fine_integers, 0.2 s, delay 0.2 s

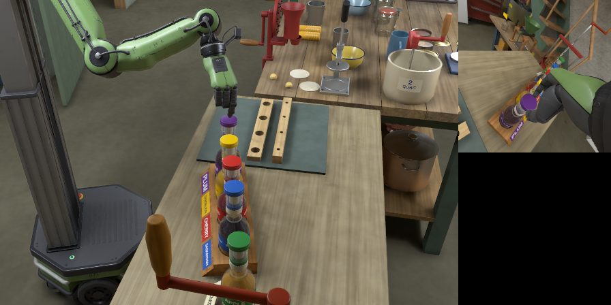R 497 -497 261, 0 0 -100, 13 -99 0, 21, tips 16 22 124, 15 72 125, 6 43 73, -10 40 66. Base. Camera 306 -1609 941, 14 79 -59, 98 -18 -1
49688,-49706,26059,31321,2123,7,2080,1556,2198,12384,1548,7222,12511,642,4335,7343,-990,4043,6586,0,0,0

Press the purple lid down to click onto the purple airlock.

49456,-48296,25882,31298,2715,-20,2617,1459,1835,12392,1468,7492,12517,641,4333,7398,-992,4046,6624,1,0,0
